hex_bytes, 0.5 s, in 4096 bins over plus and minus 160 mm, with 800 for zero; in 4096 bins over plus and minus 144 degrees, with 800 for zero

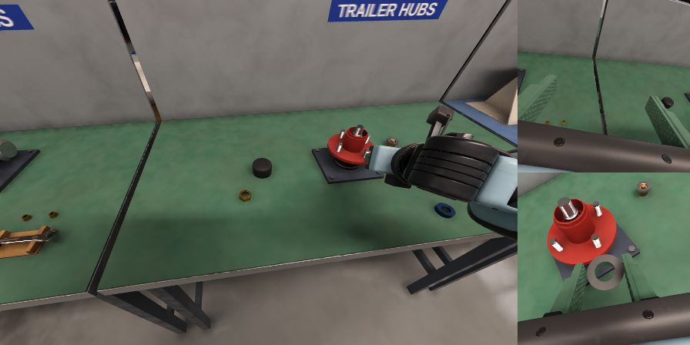R 285 309 348, 18 61 77, 97 1 -23, 44. L -441 39 132, 11 38 92, 99 -2 -11, 110. Base. Camera 428, 0 71 70, 100 0 0

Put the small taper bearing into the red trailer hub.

B8969A8D48727FE7A5B15800800800800800800000800800800
